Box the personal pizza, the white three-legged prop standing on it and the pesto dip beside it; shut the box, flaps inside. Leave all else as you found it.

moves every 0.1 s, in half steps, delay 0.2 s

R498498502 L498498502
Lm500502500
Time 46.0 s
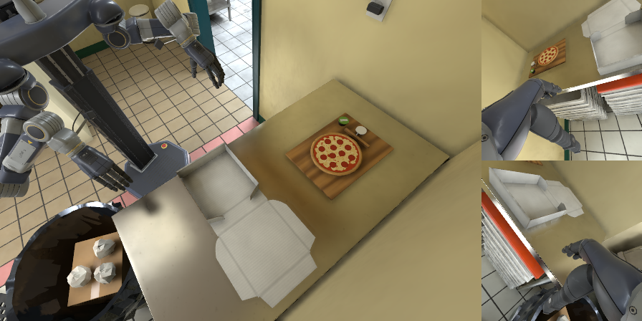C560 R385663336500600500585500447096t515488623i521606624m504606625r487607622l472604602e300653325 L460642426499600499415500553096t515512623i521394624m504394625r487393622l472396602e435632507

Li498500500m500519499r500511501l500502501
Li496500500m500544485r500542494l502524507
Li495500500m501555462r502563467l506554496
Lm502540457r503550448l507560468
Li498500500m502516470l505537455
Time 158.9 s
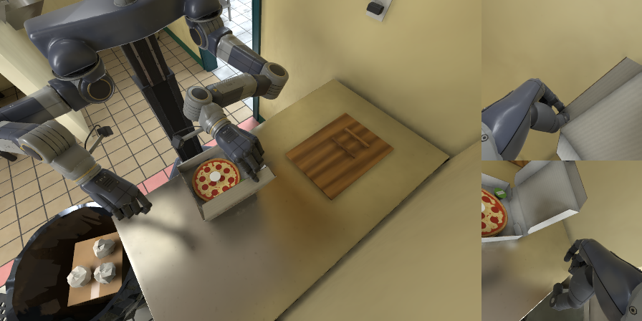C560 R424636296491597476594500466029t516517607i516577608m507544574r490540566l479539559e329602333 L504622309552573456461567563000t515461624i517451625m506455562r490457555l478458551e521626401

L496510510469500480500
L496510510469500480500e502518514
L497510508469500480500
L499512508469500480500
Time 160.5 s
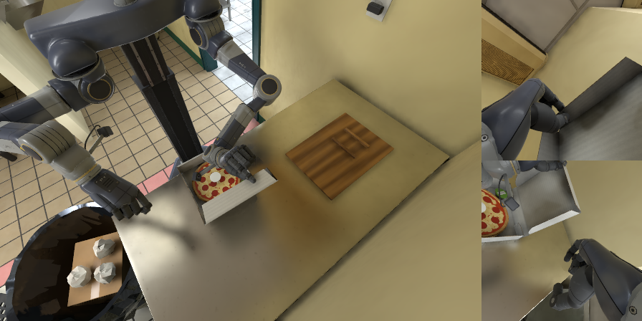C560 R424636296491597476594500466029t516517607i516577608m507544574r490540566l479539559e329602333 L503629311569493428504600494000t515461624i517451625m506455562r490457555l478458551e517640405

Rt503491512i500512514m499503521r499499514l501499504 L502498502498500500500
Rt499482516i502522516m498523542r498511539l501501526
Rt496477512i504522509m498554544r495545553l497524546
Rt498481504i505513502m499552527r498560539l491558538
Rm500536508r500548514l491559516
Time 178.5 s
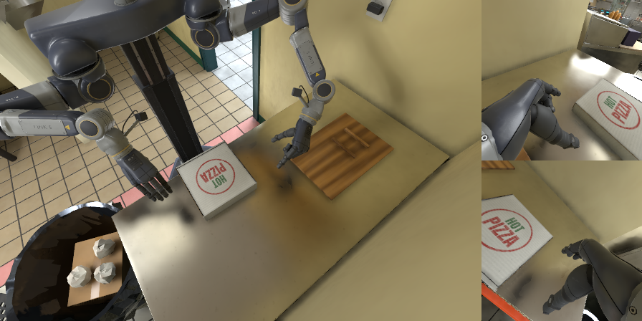C560 R426656325500600500573500431096t515488623i521604625m504606625r487606622l472604603e328594335 L524659351430571492489500599062t515506624i515401626m506456574r490460566l478461559e539590447

hold
hold
hold
hold
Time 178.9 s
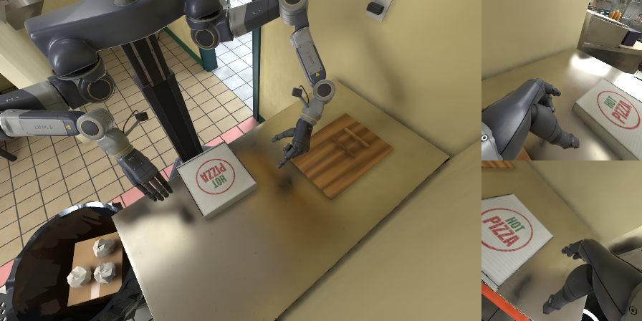C560 R426656325499600500573500431096t515488623i521604625m504606625r487606622l472604603e329594335 L525659351430571492489500599062t515506624i515401626m506456574r490460566l478461559e539590447

hold
hold
hold
hold
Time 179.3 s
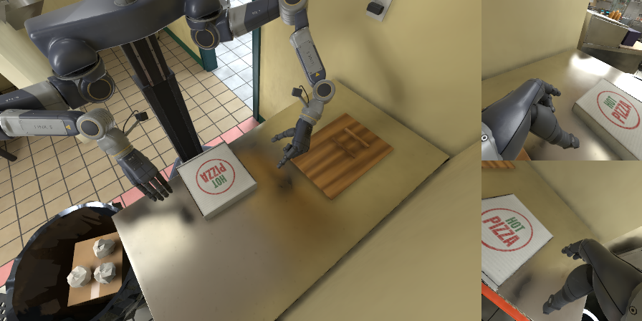C560 R426656325499600500573500431096t515488623i521604625m504606625r487606622l472604603e329594335 L524659351430571492489500599062t515506624i515401626m506456574r490460566l478461559e539590447

hold
hold
hold
hold
hold
L500498502
done
